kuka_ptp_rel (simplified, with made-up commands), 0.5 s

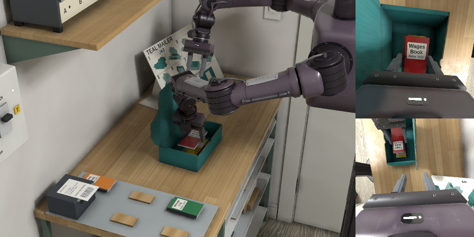R joints 85 45 -84 74 -76 17 37, 587 -205 231, 5 43 -90, 99 -13 0, 45. L joints 74 16 -96 65 -60 6 41, 533 -7 69, -5 -34 -94, -99 13 1, 67. Torso joints 849. Base. Camera 47 1624 1199, 27 -81 -53, -95 -31 -1

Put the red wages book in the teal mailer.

R: PTP_REL {A1 -0.01, A2 0.03, A3 -0.01, A4 -0.04, A5 0.01, A6 0.03, A7 -0.07}
L: PTP_REL {A1 -2.91, A2 -3.28, A3 -1.61, A4 -5.90, A5 2.99, A6 0.36, A7 -2.84}
L: GRIP(85.9)
